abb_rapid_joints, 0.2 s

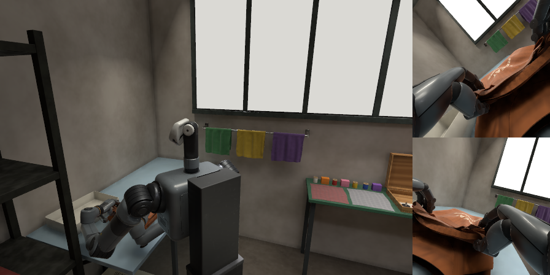R joints 40 -4 -86 69 -30 -115 135, 501 90 875, 69 -18 -70, 45 -65 61, 21, tips 17 28 123, 25 66 125, 6 66 124, -14 64 121. L joints 21 30 -11 60 -67 52 84, 656 192 873, 39 -47 -79, -44 65 -61, 25, tips 17 -27 124, 25 -68 124, 6 -68 124, -14 -68 121. Torso joints 679. Base. Camera -714 464 1680, 79 -56 -26, -58 -82 -1
T_ROB_R: MoveAbsJ [40.1,-3.5,-86.5,68.7,-29.9,-114.9,135.2], vmax, fine, tool0;
T_ROB_R: g_MoveTo 21.4;
T_ROB_R: Set_thumb [16.8,28.0,123.3];
T_ROB_R: Set_index [25.2,65.7,124.7];
T_ROB_R: Set_middle [5.6,66.1,124.4];
T_ROB_R: Set_ring [-14.1,64.2,120.6];
T_ROB_L: MoveAbsJ [20.9,29.7,-10.9,59.6,-67.0,52.0,84.1], vmax, fine, tool0;
T_ROB_L: g_MoveTo 24.8;
T_ROB_L: Set_thumb [16.9,-26.6,123.6];
T_ROB_L: Set_index [25.4,-67.8,124.3];
T_ROB_L: Set_middle [5.6,-68.0,124.4];
T_ROB_L: Set_ring [-14.4,-67.6,121.0];
Set_torso [678.7];
Set_base [0.0,0.0,0.0];

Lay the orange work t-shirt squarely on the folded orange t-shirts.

T_ROB_R: MoveAbsJ [40.3,-3.5,-86.2,69.4,-29.7,-115.2,134.9], vmax, fine, tool0;
T_ROB_R: g_MoveTo 30.5;
T_ROB_R: Set_thumb [16.8,24.0,123.3];
T_ROB_R: Set_index [25.2,68.7,124.7];
T_ROB_R: Set_middle [5.6,68.1,124.4];
T_ROB_R: Set_ring [-14.1,68.2,120.6];
T_ROB_L: MoveAbsJ [20.9,30.4,-11.2,60.3,-67.4,51.9,85.3], vmax, fine, tool0;
T_ROB_L: g_MoveTo 32.9;
T_ROB_L: Set_thumb [16.9,-22.6,123.6];
T_ROB_L: Set_index [25.4,-68.8,124.3];
T_ROB_L: Set_middle [5.6,-69.0,124.4];
T_ROB_L: Set_ring [-14.4,-69.6,121.0];
